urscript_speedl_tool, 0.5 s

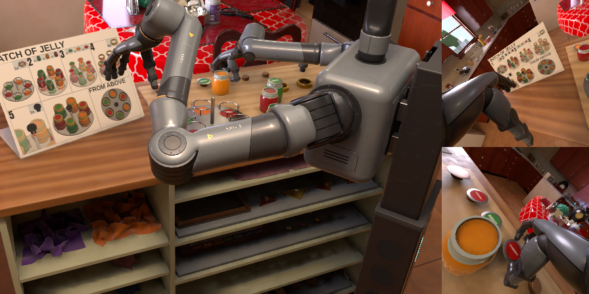R 57 843 1781, 1 100 2, -71 0 71, 31, tips 17 14 109, 27 79 110, 6 44 74, -13 40 67. L -191 583 1211, 0 100 0, 85 0 -52, 96, tips 17 13 122, 29 -106 123, 6 -107 125, -18 -107 121. Base. Camera 870, 2 54 84, 100 -4 0

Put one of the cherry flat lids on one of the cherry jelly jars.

speedl(in_tool([0.000, 0.000, -0.001, 0.00, 0.00, 0.00]), a=5) # right
rq_move(222) # right
set_thumb([0.002, 0.010, -0.001]) # right
set_index([-0.001, -0.010, -0.002]) # right
set_middle([0.000, 0.000, -0.006]) # right
set_ring([0.000, 0.000, -0.006]) # right
speedl(in_tool([0.000, 0.000, 0.000, 0.00, 0.00, 0.00]), a=5) # left
rq_move(0) # left
set_thumb([0.000, 0.000, 0.000]) # left
set_index([0.000, 0.000, 0.000]) # left
set_middle([0.000, 0.000, 0.000]) # left
set_ring([0.000, 0.000, 0.000]) # left
set_base([0.000, 0.000, 0.000])
